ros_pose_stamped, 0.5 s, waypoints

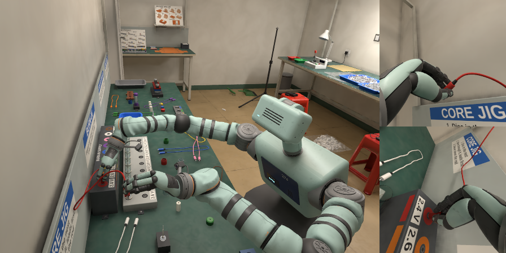R 771 -278 144, 38 -8 -92, 57 81 16, 3, tips 14 29 104, 20 43 105, 5 47 105. L 756 60 346, 92 -27 -29, -38 -39 -84, 7, tips 12 -29 105, 20 -48 105, 5 -48 106. Base. Camera 863 527 747, -43 -78 -45, -89 46 5
right_pose: {position: {x: 0.7708, y: -0.2779, z: 0.1437}, orientation: {x: 0.309, y: 0.931, z: 0.019, w: 0.195}}
right_gripper: {position: 0.0030}
right_thumb: {thumb_x: 0.0141, thumb_y: 0.0293, thumb_z: 0.1038}
right_index: {index_x: 0.0199, index_y: 0.0433, index_z: 0.1055}
right_middle: {middle_x: 0.0051, middle_y: 0.0466, middle_z: 0.1047}
left_pose: {position: {x: 0.7563, y: 0.0599, z: 0.3461}, orientation: {x: -0.625, y: 0.505, z: -0.551, w: 0.226}}
left_gripper: {position: 0.0068}
left_thumb: {thumb_x: 0.0124, thumb_y: -0.0286, thumb_z: 0.1048}
left_index: {index_x: 0.0201, index_y: -0.0482, index_z: 0.1054}
left_middle: {middle_x: 0.0052, middle_y: -0.0478, middle_z: 0.1055}
base: {forward: 0.0000, left: 0.0000, turn_left: 0.000}

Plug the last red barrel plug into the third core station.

right_pose: {position: {x: 0.7741, y: -0.2769, z: 0.1388}, orientation: {x: 0.305, y: 0.937, z: -0.017, w: 0.172}}
right_gripper: {position: 0.0000}
right_thumb: {thumb_x: 0.0162, thumb_y: 0.0454, thumb_z: 0.0988}
right_index: {index_x: 0.0181, index_y: 0.0354, index_z: 0.1018}
right_middle: {middle_x: 0.0046, middle_y: 0.0384, middle_z: 0.1008}
left_pose: {position: {x: 0.7578, y: 0.0604, z: 0.3448}, orientation: {x: -0.625, y: 0.505, z: -0.551, w: 0.226}}
left_gripper: {position: 0.0000}
left_thumb: {thumb_x: 0.0144, thumb_y: -0.0454, thumb_z: 0.0984}
left_index: {index_x: 0.0181, index_y: -0.0404, index_z: 0.1024}
left_middle: {middle_x: 0.0046, middle_y: -0.0388, middle_z: 0.1014}
base: {forward: 0.0000, left: 0.0000, turn_left: -0.001}
